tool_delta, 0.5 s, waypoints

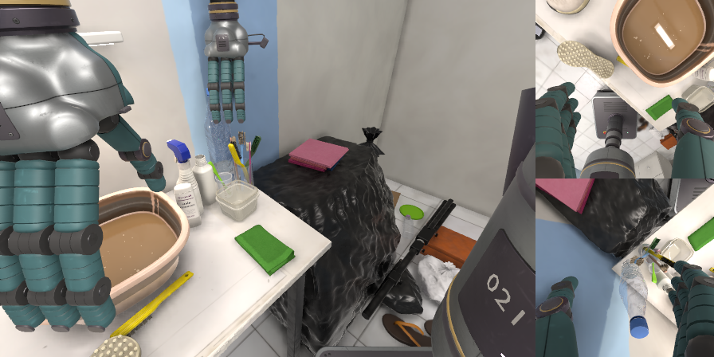R -122 237 836, 0 100 0, -2 0 -100, 202, tips 0 -119 232, 37 116 235, 0 116 235, -37 116 235. L -214 236 256, 0 100 0, 2 0 100, 202, tips 0 120 232, 37 -117 234, 0 -117 234, -37 -117 234. Camera 519, -2 54 84, 100 4 0

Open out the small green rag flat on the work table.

R501500500 L492506502500501509494t500493500i500507500m500507500r500507500
